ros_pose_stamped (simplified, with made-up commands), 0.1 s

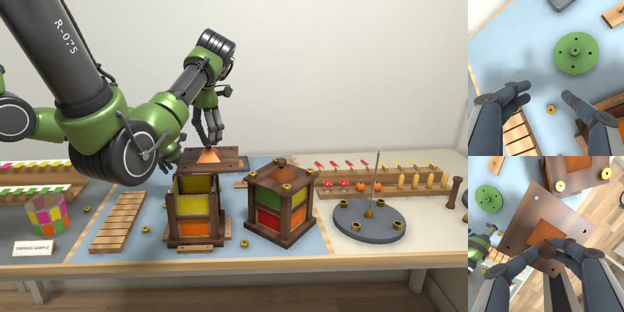R 528 -56 305, -2 -6 -100, -20 -98 7, 16, tips 0 -17 145, 12 16 146, -12 17 146. L 582 171 112, 33 30 -90, 11 -95 -28, 47, tips 0 33 146, 12 -32 147, -12 -32 147. Base. Camera -33 -633 624, 69 60 -42, 64 -77 -4
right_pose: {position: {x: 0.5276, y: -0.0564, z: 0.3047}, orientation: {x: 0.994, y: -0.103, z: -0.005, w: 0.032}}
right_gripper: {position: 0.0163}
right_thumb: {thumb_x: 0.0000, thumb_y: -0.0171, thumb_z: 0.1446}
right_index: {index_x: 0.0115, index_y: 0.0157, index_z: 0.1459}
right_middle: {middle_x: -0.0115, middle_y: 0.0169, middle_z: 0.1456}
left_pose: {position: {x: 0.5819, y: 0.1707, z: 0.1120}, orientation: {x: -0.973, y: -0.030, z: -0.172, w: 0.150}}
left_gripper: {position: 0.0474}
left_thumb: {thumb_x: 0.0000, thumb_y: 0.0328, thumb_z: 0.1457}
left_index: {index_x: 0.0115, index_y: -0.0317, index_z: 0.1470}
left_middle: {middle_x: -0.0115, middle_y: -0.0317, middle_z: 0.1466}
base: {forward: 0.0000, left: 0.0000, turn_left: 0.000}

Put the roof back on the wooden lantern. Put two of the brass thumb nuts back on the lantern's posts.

right_pose: {position: {x: 0.5095, y: -0.0103, z: 0.2695}, orientation: {x: 0.994, y: -0.102, z: -0.005, w: 0.031}}
right_gripper: {position: 0.0014}
right_thumb: {thumb_x: 0.0000, thumb_y: 0.0058, thumb_z: 0.1336}
right_index: {index_x: 0.0115, index_y: -0.0040, index_z: 0.1372}
right_middle: {middle_x: -0.0115, middle_y: -0.0022, middle_z: 0.1375}
left_pose: {position: {x: 0.5437, y: 0.1735, z: 0.0733}, orientation: {x: -0.962, y: -0.259, z: -0.055, w: 0.067}}
left_gripper: {position: 0.0480}
left_thumb: {thumb_x: 0.0000, thumb_y: 0.0329, thumb_z: 0.1457}
left_index: {index_x: 0.0115, index_y: -0.0323, index_z: 0.1469}
left_middle: {middle_x: -0.0115, middle_y: -0.0318, middle_z: 0.1466}
base: {forward: 0.0000, left: -0.0001, turn_left: 0.000}
